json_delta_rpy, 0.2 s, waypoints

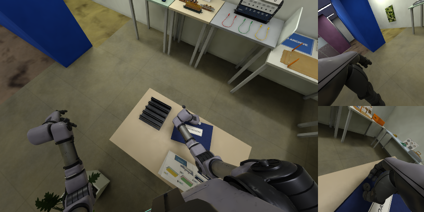R 319 -368 845, 0 0 -100, -39 -92 0, 38, tips 15 21 124, 23 73 125, 5 74 125, -11 40 66, -27 38 60. L 575 432 1112, 14 -6 -99, -92 -39 -11, 96, tips 15 12 123, 26 -105 124, 5 -106 125, -16 -106 122, -40 -102 103. Base. Camera 212 -21 1766, 34 -14 -93, -37 -93 0

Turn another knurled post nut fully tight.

{"right": {"position": {"x": 0.0, "y": 0.0, "z": -5.0}, "rotation": {"roll": 0.0, "pitch": 0.0, "yaw": -0.2}, "grip": 0.35, "thumb": {"thumb_x": 0.0, "thumb_y": 4.0, "thumb_z": 0.0}, "index": {"index_x": 0.0, "index_y": -3.0, "index_z": 0.0}, "middle": {"middle_x": 0.0, "middle_y": -4.0, "middle_z": 0.0}, "ring": {"ring_x": -0.2, "ring_y": -0.6, "ring_z": -0.4}, "little": {"little_x": -0.2, "little_y": -0.5, "little_z": -0.8}}, "left": {"position": {"x": 0.0, "y": 0.2, "z": 0.1}, "thumb": {"thumb_x": 0.0, "thumb_y": -0.1, "thumb_z": 0.0}, "index": {"index_x": 0.0, "index_y": 0.1, "index_z": 0.0}, "middle": {"middle_x": 0.0, "middle_y": 0.1, "middle_z": 0.0}}, "base": {"forward": 0.2, "left": 0.1, "turn_left": 0.0}}
